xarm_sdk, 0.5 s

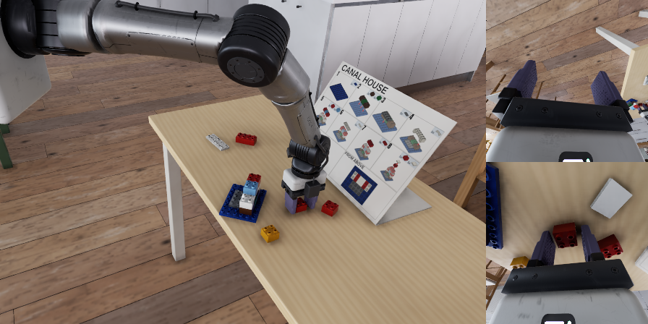R 72 -735 19, 0 0 -100, 45 -89 0, 46. L 521 177 300, 7 -6 -100, 7 -100 7, 94. Base. Camera -675 -606 640, 83 3 -56, 6 -100 5
right.set_servo_cartesian([72.3, -734.7, 19.0, 179.7, -0.1, 27.0])
right.set_gripper_position(419)
left.set_servo_cartesian([520.7, 177.2, 299.7, 176.2, -3.9, 4.1])
left.set_gripper_position(850)
base.move(0.0, 0.0, 0.0)

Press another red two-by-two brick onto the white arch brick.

right.set_servo_cartesian([72.4, -734.4, 19.0, 179.7, -0.1, 26.9])
right.set_gripper_position(4)
